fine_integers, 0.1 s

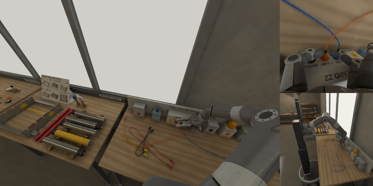R 618 -134 68, 5 29 -96, -3 96 29, 17, tips 0 -21 158, 30 124 157, 0 19 160, -30 125 157. Base. Camera 24 175 899, 75 17 -64, 22 -98 0
61818,-13379,6817,-395,30498,4506,1732,0,-2137,15764,3034,12431,15709,0,1925,16006,-3034,12454,15705,0,0,0

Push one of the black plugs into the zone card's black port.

60431,-13083,8504,-128,30477,4496,1701,0,-2186,15814,3034,12467,15676,0,1929,15966,-3034,12463,15697,1,0,4
